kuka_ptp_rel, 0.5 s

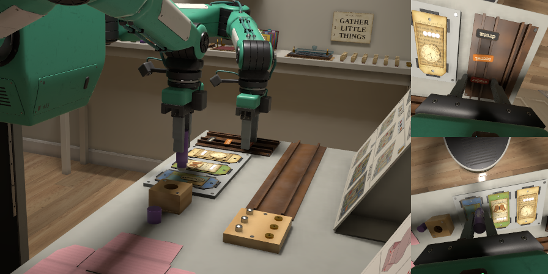R joints 113 25 -114 121 -78 69 -91, 446 -61 71, 0 0 -100, 1 100 0, 23. L joints 92 46 -99 114 87 -82 68, 524 191 20, 0 0 -100, 0 100 0, 55. Torso joints 519. Base. Camera 814 -1004 393, -31 91 -29, 94 33 5

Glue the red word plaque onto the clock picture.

R: PTP_REL {A1 -0.41, A2 2.83, A3 -1.28, A4 2.32, A5 -1.96, A6 -0.44, A7 -0.20}
R: GRIP(11.9)
L: PTP_REL {A1 0.01, A2 -0.06, A3 0.00, A4 -0.05, A5 0.02, A6 -0.02, A7 0.01}
L: GRIP(35.3)
